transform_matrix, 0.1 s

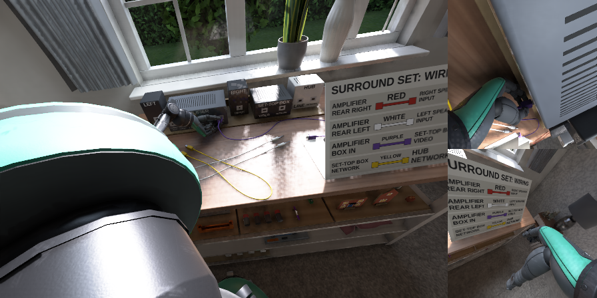R 534 -40 258, 0 0 -100, 100 0 0, 96, tips 15 -12 123, 21 106 124, 4 106 125, -13 107 122, -28 104 102. L 459 619 55, 96 -28 -8, 6 -7 100, 8, tips 14 -36 124, 23 -60 125, 6 -59 124, -10 -42 58, -21 -41 53. Base. Head 52 40. Camera 116 66 517, 38 60 -70, 77 -62 -12
right matrix: 0.001 1.000 -0.001 0.534 1.000 -0.001 0.002 -0.040 0.002 -0.001 -1.000 0.258; gripper: 0.096; thumb: 0.015 -0.012 0.123; index: 0.021 0.106 0.124; middle: 0.004 0.106 0.125; ring: -0.013 0.107 0.122; little: -0.028 0.104 0.102
left matrix: 0.279 0.062 0.958 0.459 0.959 -0.070 -0.275 0.619 0.050 0.996 -0.079 0.055; gripper: 0.008; thumb: 0.014 -0.036 0.124; index: 0.023 -0.060 0.125; middle: 0.006 -0.059 0.124; ring: -0.010 -0.042 0.058; little: -0.021 -0.041 0.053
base: 0.000 0.000 0.000
head: 0.900 0.693

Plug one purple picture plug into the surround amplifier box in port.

right matrix: 0.001 1.000 -0.002 0.535 1.000 -0.001 0.002 -0.040 0.002 -0.002 -1.000 0.258
left matrix: 0.276 0.058 0.959 0.463 0.960 -0.073 -0.272 0.624 0.054 0.996 -0.076 0.059; gripper: 0.000; thumb: 0.020 -0.070 0.106; index: 0.020 -0.043 0.117; middle: 0.005 -0.043 0.116; ring: -0.010 -0.042 0.057; little: -0.021 -0.041 0.052
